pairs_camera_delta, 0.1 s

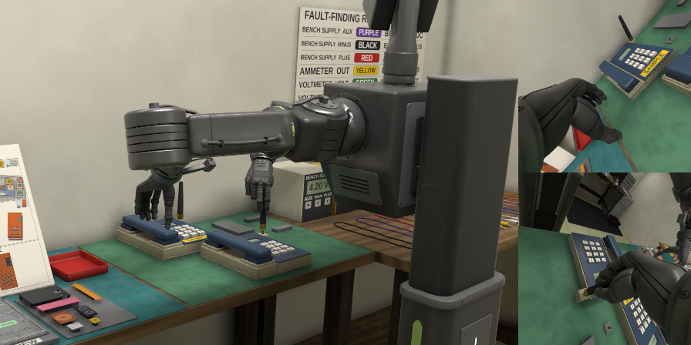R 11 86 1671, -4 98 19, -11 19 -98, 5, tips 12 29 105, 20 46 105, 5 47 105, -9 35 47, -18 35 43. L -210 99 1452, -5 98 21, 56 20 -80, 60, tips 12 -3 105, 17 -75 105, 4 -76 106, -11 -76 102, -22 -76 91. Base. Camera 526, 5 -98 -21

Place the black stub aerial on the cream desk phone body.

R: position x=+1 y=+2 z=+1 rotation rx=+0.1 ry=+0.0 rz=+0.0 grip=-5 thumb thumb_x=+0 thumb_y=+9 thumb_z=-3 index index_x=-1 index_y=-4 index_z=-1 middle middle_x=+0 middle_y=-3 middle_z=-2 ring ring_x=+0 ring_y=+0 ring_z=+0 little little_x=+0 little_y=+0 little_z=+0 | L: position x=+0 y=+0 z=+0 grip=+1 thumb thumb_x=+0 thumb_y=+0 thumb_z=+0 index index_x=+0 index_y=+0 index_z=+0 middle middle_x=+0 middle_y=+0 middle_z=+0 ring ring_x=+0 ring_y=+0 ring_z=+0 little little_x=+0 little_y=-1 little_z=+0 | base forward=+0 left=+0 turn_left=+0.0
